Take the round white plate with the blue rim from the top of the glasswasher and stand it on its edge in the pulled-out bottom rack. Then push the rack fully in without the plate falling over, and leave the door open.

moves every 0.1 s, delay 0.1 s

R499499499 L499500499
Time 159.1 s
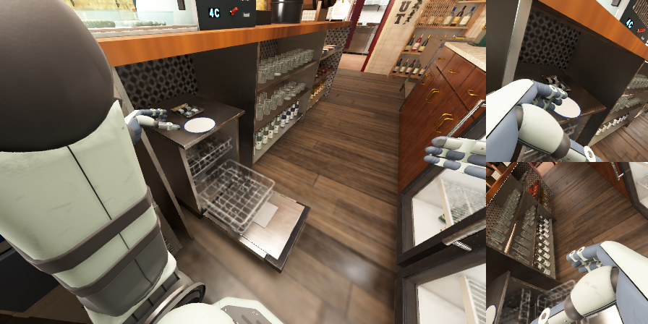C542 R568534296436519575574543552080t513490603i518589604m503590605r489590602e607537191 L450552349575531559562501421080t513510603i518411604m503411605r489410602e469505271

hold
Li501500500r500509501
Lm501500500r500536496
Li502500500m502500500r502554473
Lr502544457
Lr502521462
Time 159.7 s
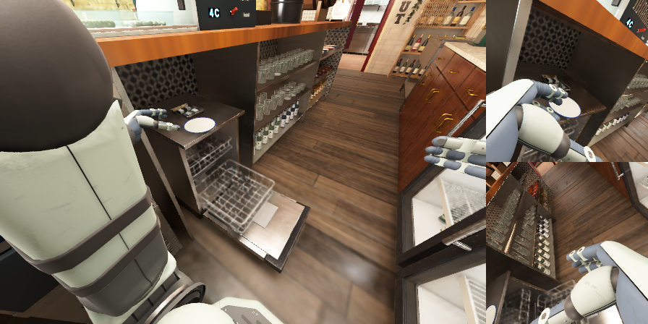C542 R568534296436519575574543552080t513490603i518589604m503590605r489590602e607537191 L450552349575531559562501421080t513510603i520411604m505411605r491463578e469505271

hold
hold
R499499501 L500499501i500501501r500499495
R495497506 L502498510498500502500t500497501i500506501m500504500
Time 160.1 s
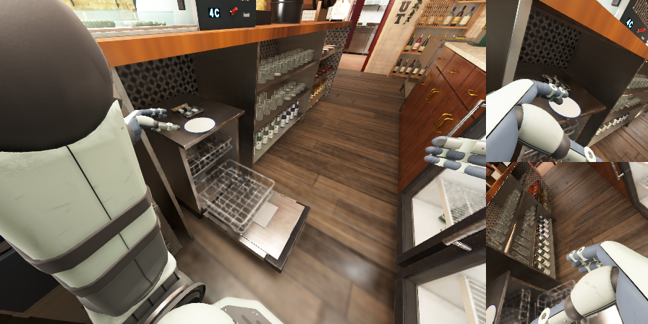C542 R568534296436519575574543552080t513490603i518589604m503590605r489590602e606537191 L450552349575530559562501421080t513511603i520411604m505411605r491467559e470505271

R489494513 L506497520495500505500t500493501i500510501m500507500
R485490520 L509496532492500509500t500490501i500511500m500510500
R482488523 L512496541489500511500t500489500m500511500
R480487525 L514495548488500512500t500489500i500506499m500511500
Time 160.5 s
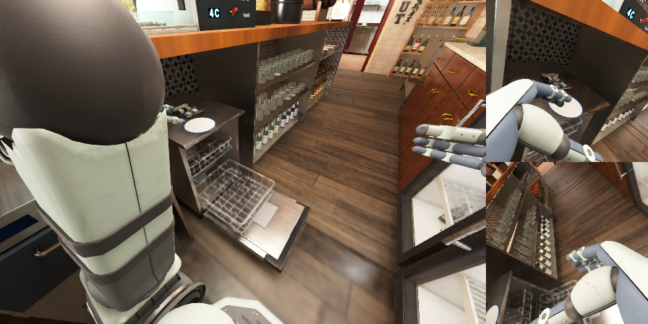C542 R562530304436519574574543552080t513490603i518589604m503590605r489590602e603531199 L454552362570546554561499421065t513501605i520424606m505421605r491466555e481509279

R480486525 L516494551488500513500t500489500i500507500m500511500e526518531
R480486524 L518495552489498514500t500489500i500510500m500511500e523520531
R481487523 L520496553490497515500t500489500i500511500m500511500e519521529
R484489520 L522496551493495516500t500489500i500511500m500511500
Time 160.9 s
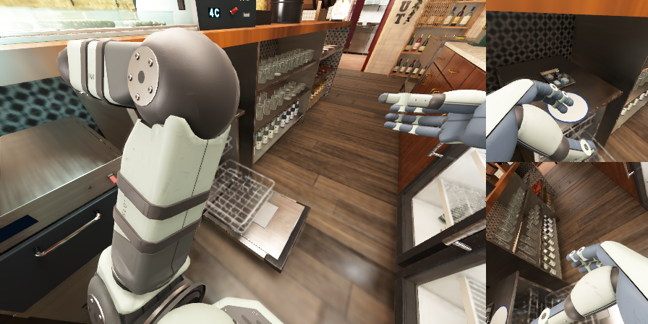C542 R555525313436519574574543552080t513490603i518589604m503590605r489590602e595524210 L460551382560566546563497422044t513489605i520433605m505433605r491466555e490517292

R488492514 L523497549496493516500t500490500i500511500m500511500
R494495507 L524498544499491516500t500492500i500505500m500505500
L524499540502490516500t500497500i500504500m500504500
L524500535504490516500t500501500i500501500m500501500
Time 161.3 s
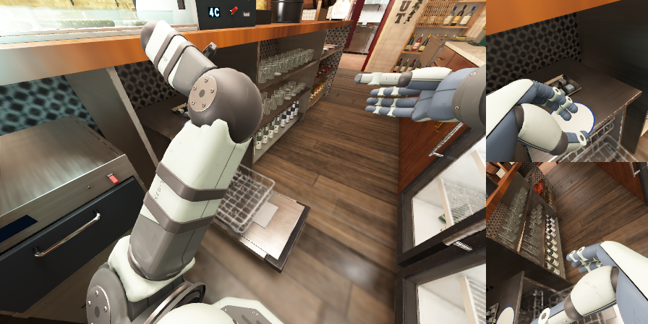C542 R551523319436519575574543552080t513490603i518589604m503590605r489590602e592521213 L469551402537581546570509429022t513478605i520443605m505444605r491466555e497526301

L522503532504489516500t500494499i500505499m500505499
L518508528504489516500t500499500i500501500m500501500
L512515524503490516500t500496499i500502499m500502499
L506521518501490517500t500501500i500499500m500499500
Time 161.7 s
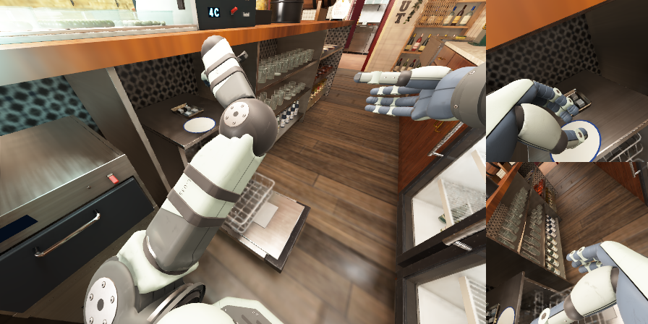C542 R551523319436519575574543552080t513490603i518589604m503590605r489590602e592521213 L476554416509584554575530441016t513476604i520446605m505447605r491466555e503538308

L500527514500490517500
L495534509498491517500e511539514
L489541504497491516500e510541513
L485545499496491516500e509542511
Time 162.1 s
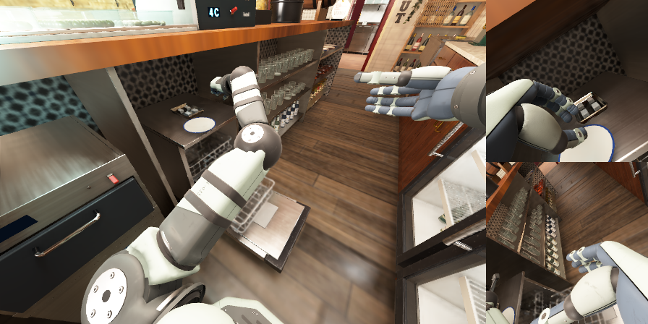C542 R551523319436519575574543552080t513490603i518589604m503590605r489590602e592521213 L475567422480583551573548451017t513476604i520446605m505446605r491466555e508554314

L482547496495491516500e507539508
L482544495495492514500e504538507
L484540496495493512500e499534508
L487531497496494510500
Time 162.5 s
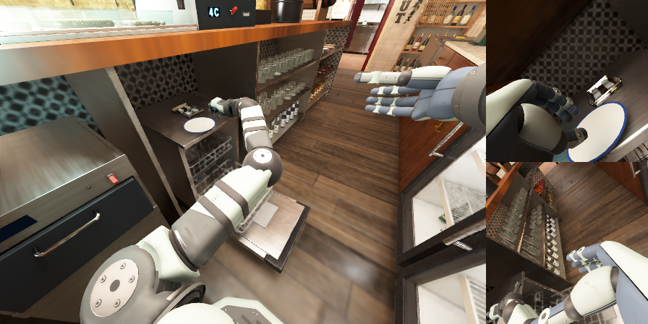C542 R550522318436519575574543552080t513490603i518589604m503590605r489590602e592521213 L466587420456580541567560456018t513476604i520446605m505446605r491466555e510570317

L491521497497496507500
L495510497499498504500
hold
hold
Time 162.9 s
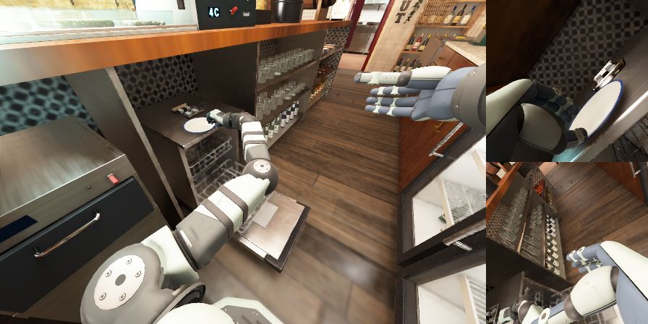C542 R550523318436519575574543552080t513490603i518589604m503590605r489590602e592521213 L463595419447576536563565457018t513476604i520446605m505446605r491466555e510575317

hold
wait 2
R499499498
hold
hold
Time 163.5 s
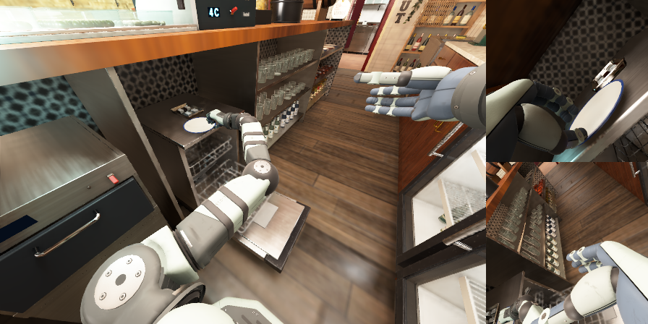C542 R550523318436519575574543552080t513490603i518589604m503590605r489590602e592521213 L463595419447576536563564457018t513476604i520446605m505446605r491466555e510575317

hold
L499504498
L499510498
L499513498
L498512499
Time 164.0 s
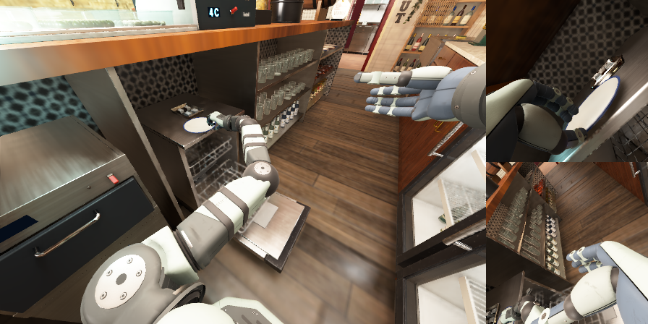C542 R550523318436519575574543552080t513490603i518589604m503590605r489590602e592521213 L463598419447576536563564457018t513476604i520446605m505446605r491466555e510577317

L496510502
L492507504
L490503505
L489500506
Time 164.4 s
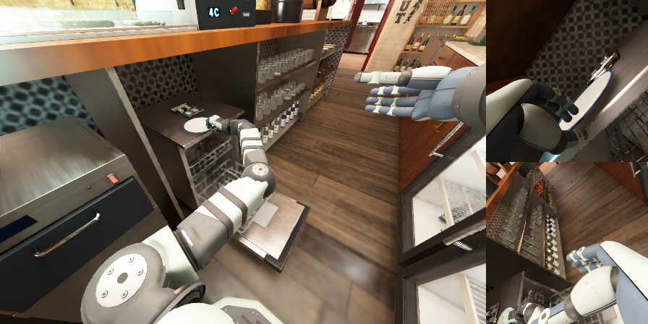C542 R550523318436519575574543552080t513490603i518589604m503590605r489590602e592521213 L460602421447576536563565457018t513476604i520446605m505446605r491466555e508578319

L489499506
L491499505
L494499503
hold
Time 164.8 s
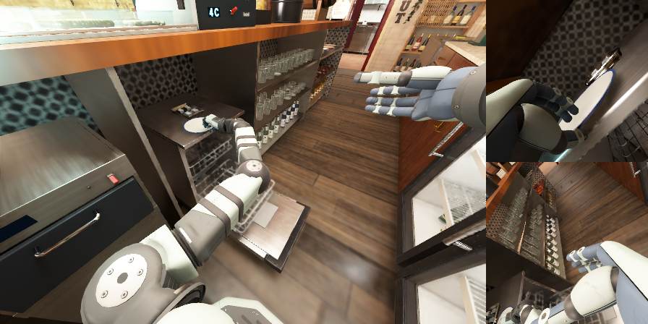C542 R550523318436519575574543552080t513490603i518589604m503590605r489590602e592521213 L456602423447577536563564457018t513477604i520446605m505446605r491466555e505578321

Lt500499500
hold
Lt500500501m500501500
Lt500501500i500504500m500504500
Lt500500499
Lt500500499i500504500m500504500
Li500504500m500504500
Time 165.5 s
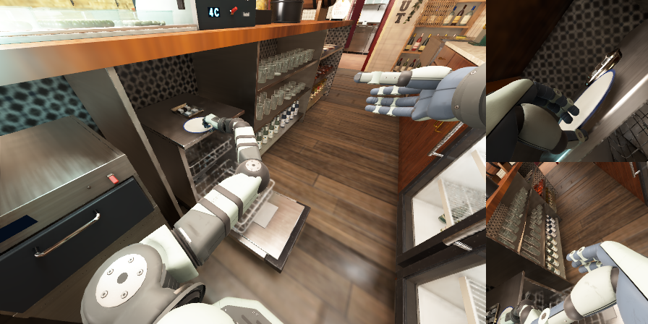C542 R550523318436519575574543552080t513490603i518589604m503590605r489590602e592521213 L456602423447576536563564457015t512477604i520449605m505449605r491466555e505578322

Li500504500m500504500
Li500504500m500505500
Li500505500m500505500
Li500505500m500505500
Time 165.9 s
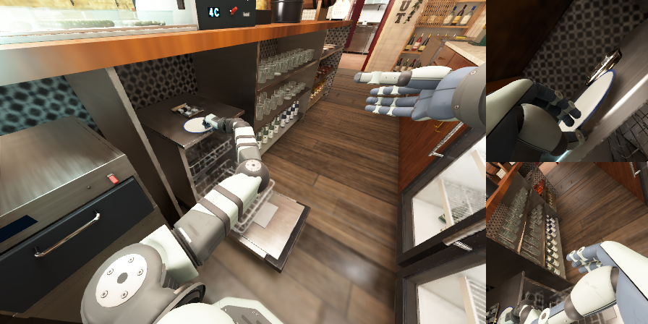C542 R550523318436519575574543552080t513490603i518589604m503590605r489590602e592521213 L456602423447576536563564457011t512478604i520453605m505454605r491466555e505578322

Lt500499500i500502500m500501500
Lt501490498i499503498m500503498r500500499
Lt502479494i498508496m499508495r500500497
Lt503470487i497512493m499513492
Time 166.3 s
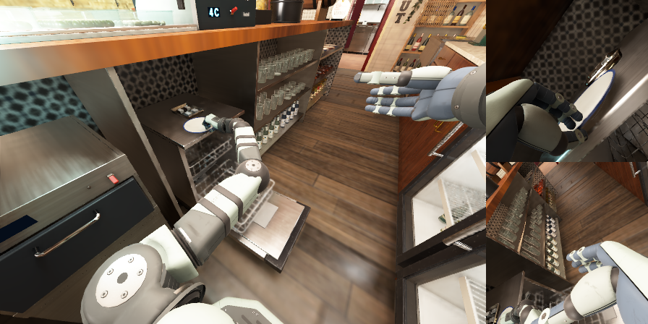C542 R550523318436519575574543552080t513490603i518589604m503590605r489590602e592521213 L456602423447576536563564457003t513474604i519458604m505458604r491466555e505578322

Lt503472487i497511494m499514491
Li498510495m499515490r500500498
Lr500500498
Lm499516490r500500498
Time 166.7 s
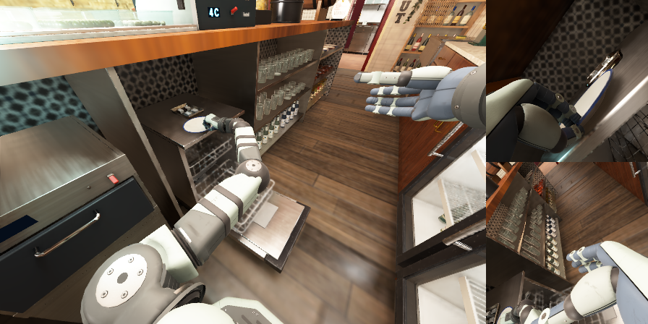C542 R550523318436519575574543552080t513490603i518589604m503590605r489590602e592521213 L456601423446576537563565457000t512471603i518461603m505457605r491466552e505578322

Lr500500498
hold
L499499499r500499498
L499494499
L499488499
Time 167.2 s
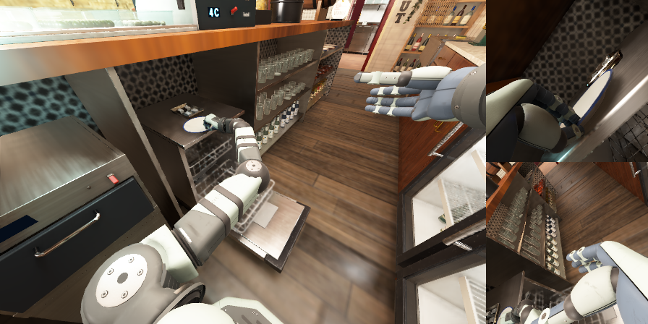C542 R550523318436519575574543552080t513490603i518589604m503590605r489590602e592521213 L456601423446576537563565457000t512471603i516461603m505458604r491465548e505578321

L500480498r500499499
L502473496
L506464494
L509456492t504475488i499511494m499513492r500499499
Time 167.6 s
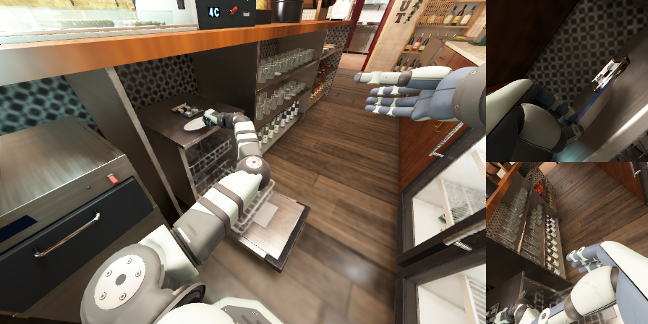C542 R550523318436519575574543552080t513490603i518589604m503590605r489590602e592521213 L457592422447576536563565457000t512470603i516460604m505460604r491464548e506572320

L512452491499500499500
L514452490499501498500
L523457490498505495500t503477489i496511494m499514490
L531464490496508492500
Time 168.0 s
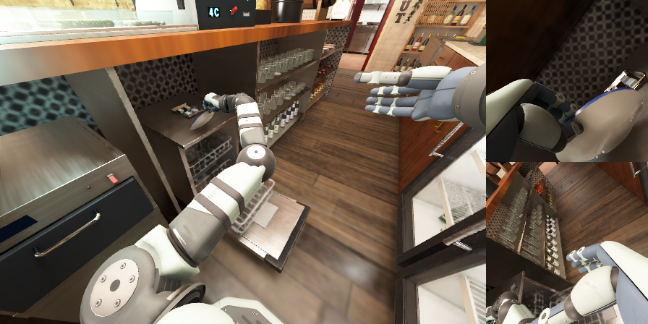C542 R550523318436519575574543552080t513490603i518589604m503590605r489590602e592521213 L463573419449578536564562455000t513468602i521460604m505458605r491463547e507559316

L535477490494510490500t503479490e498473490
L534491491493511489500i496514493e497479492
L530505491492510487500
L524515491491508485500
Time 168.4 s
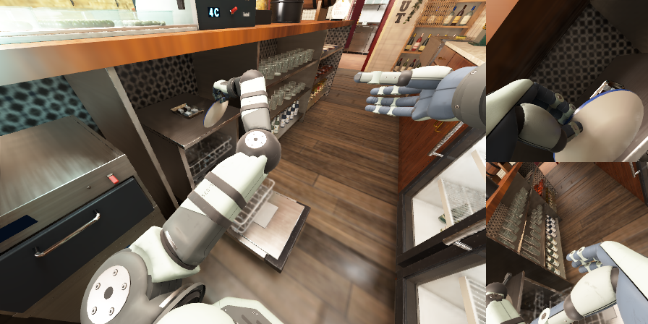C542 R550522318436519575574543552080t513490603i518589604m503590605r489590602e592521213 L478566416467588534565547440000t513468602i519458605m505459605r491463547e506548312

L513527490491504484500
L504537489491500484500
L499543488491498484500
L496546488490497484500
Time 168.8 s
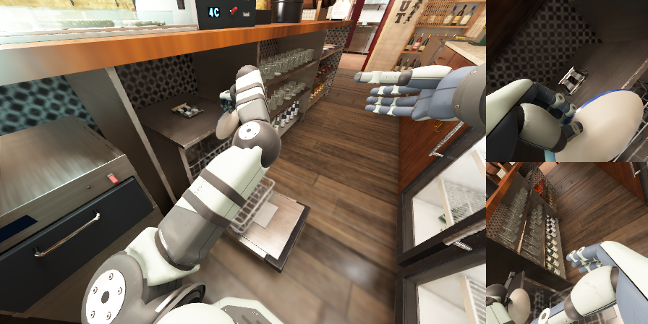C542 R550522318436519575574543552080t513490603i518589604m503590605r489590602e592521213 L484580411491597523570523433000t513468602i520458605m505459605r491463547e505545311

L495547488490496484500t502480491i495515492m499515489e492504510
L494547488490496484500
L495544489491497486500
L495538490493497487500
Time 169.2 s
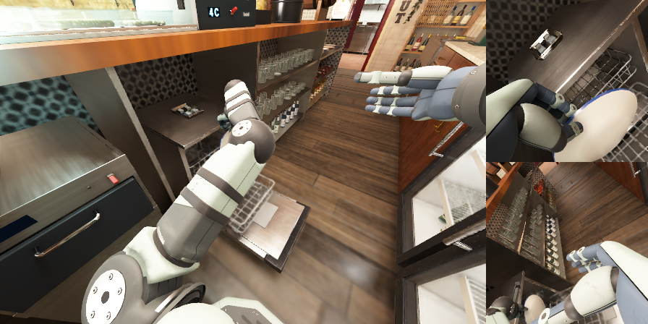C542 R550523318436519575574543552080t513490603i518589604m503590605r489590602e592521213 L483601406513599509576495436000t513468602i520459604m505459604r491463547e502546315

L496529492494498490500
L497521494496498493500
L499510496498499496500
L500502498
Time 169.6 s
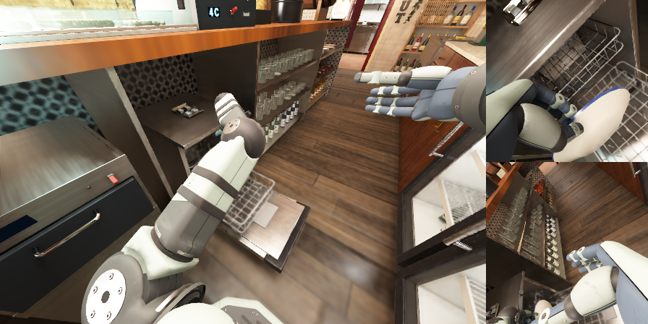C542 R550523318436519575574543552080t513490603i518589604m503590605r489590602e592521213 L482613403526597502577480439000t513469603i520459604m505460604r491463547e499547318

hold
hold
hold
R500502498 L499501499
R500506498e501508502 L499505499e500509502
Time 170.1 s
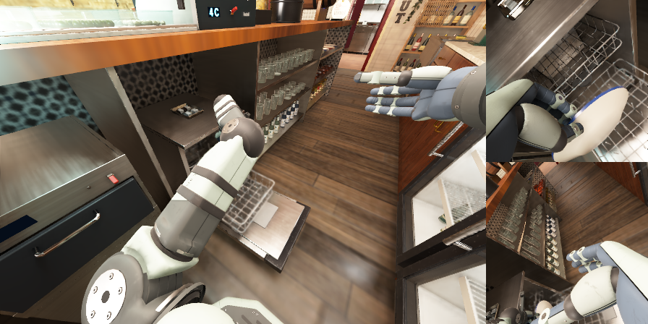C542 R550523318436519575574543552080t513490603i518589604m503590605r489590602e592521213 L482613403527596502577480439000t513469603i520459604m505460604r491463547e499548318

R500510499e501514503 L500510499e499515501
R500515500e500518502 L501514499e499518501
R499519499e500520501 L500517499e499520501
R499522498e501522501 L499521498e500523501
